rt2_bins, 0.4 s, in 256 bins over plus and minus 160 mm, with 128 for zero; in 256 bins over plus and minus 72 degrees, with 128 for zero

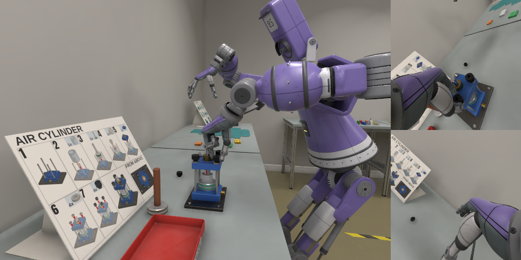R 496 -80 339, 0 0 -100, 100 0 0, 96, tips 15 -12 123, 21 106 124, 4 106 125, -13 107 122. L 454 325 158, 0 0 -100, -73 68 0, 9, tips 16 -30 124, 15 -63 125, 7 -44 63, -10 -42 56. Base. Camera 504 1025 350, 2 -99 -16, -100 -2 0

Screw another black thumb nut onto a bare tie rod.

0 128 128 128 128 128 128 0 128 128 128 128 128 128 128 128 128 128 128 128 128 128 128 128 128 74 255 127 128 128 128 128 128 128 127 128 128 127 127 128 128 128
